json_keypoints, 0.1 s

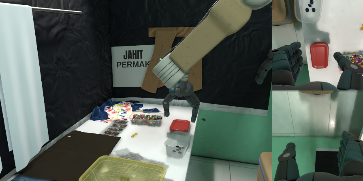R 669 15 260, 0 0 -100, 0 100 0, 156, tips 0 -96 181, 43 93 184, 14 93 184, -14 93 184, -43 93 184. L 425 492 105, -2 -1 -100, 3 100 -1, 115, tips 0 72 180, 43 -68 183, 14 -68 183, -14 -68 183, -43 -68 183. Camera -734 352 542, 92 30 -26, 31 -95 -2
{"right": {"points": [668.4, 15.4, 380.3, 668.5, -73.1, 260.5, 668.9, 103.3, 260.1], "thumb": [0.0, -95.8, 180.6], "index": [42.7, 92.9, 183.7], "middle": [14.2, 92.9, 183.7], "ring": [-14.2, 92.9, 183.7], "little": [-42.7, 92.9, 183.7]}, "left": {"points": [427.2, 493.4, 225.2, 427.3, 559.5, 104.5, 422.7, 424.9, 105.9], "thumb": [0.0, 72.2, 180.2], "index": [42.7, -68.3, 183.2], "middle": [14.2, -68.3, 183.2], "ring": [-14.2, -68.3, 183.2], "little": [-42.7, -68.3, 183.2]}}

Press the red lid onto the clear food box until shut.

{"right": {"points": [668.5, 15.4, 380.2, 668.3, -73.1, 260.4, 668.9, 103.3, 259.9]}, "left": {"points": [464.2, 497.5, 218.7, 464.0, 562.0, 98.9, 462.9, 433.6, 98.6], "thumb": [0.0, 66.2, 181.2], "index": [42.7, -65.3, 184.2], "middle": [14.2, -65.3, 184.2], "ring": [-14.2, -65.3, 184.2], "little": [-42.7, -65.3, 184.2]}}
